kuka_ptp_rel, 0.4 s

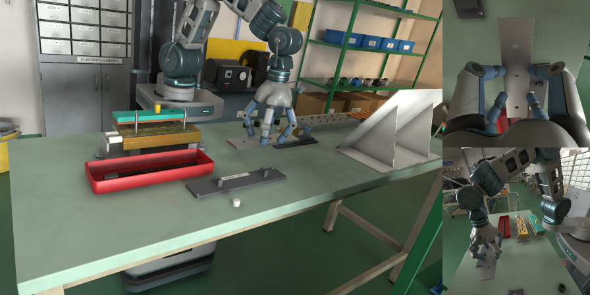R joints 17 -39 16 106 0 58 66, 563 86 96, 0 0 -100, 71 -70 0, 68, tips 0 -42 157, 43 0 158, 0 45 157, -41 0 157. Torso joints 528. Base. Camera 1212 -486 404, -77 50 -40, 49 86 14

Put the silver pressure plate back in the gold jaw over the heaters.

PTP_REL {A1 5.04, A2 -0.89, A3 -10.62, A4 5.57, A5 0.01, A6 5.05, A7 -4.79}
GRIP(52.9)
